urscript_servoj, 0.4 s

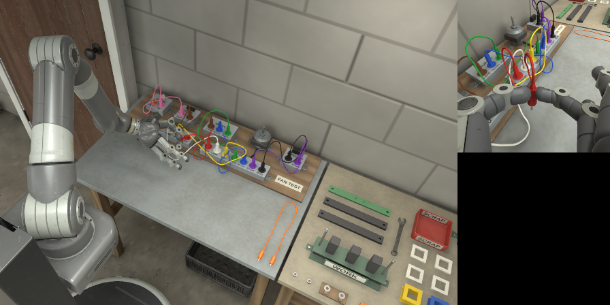R joints -34 52 -10 113 113 -64 96, 619 0 141, 49 -74 -47, -86 -50 -10, 5, tips 0 -16 158, 30 95 176, 0 12 160, -30 95 176. Torso joints 844. Base. Camera -219 -559 1289, 59 25 -77, 46 -89 6
servoj([-0.5964, 0.9098, -0.1689, 1.9730, 1.9650, -1.1106, 1.6701])
rq_move(247)
set_thumb([0.000, -0.016, 0.158])
set_index([0.030, 0.095, 0.176])
set_middle([0.000, 0.012, 0.160])
set_ring([-0.030, 0.095, 0.176])
set_torso([0.844])
set_base([0.000, 0.000, 0.0000])

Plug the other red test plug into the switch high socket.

servoj([-0.5730, 1.1442, -0.1655, 1.4784, 2.4355, -1.4418, 1.4326])
rq_move(255)
set_thumb([0.000, -0.007, 0.153])
set_middle([0.000, -0.003, 0.151])
set_ring([-0.030, 0.095, 0.177])
set_base([0.000, 0.000, -0.0001])
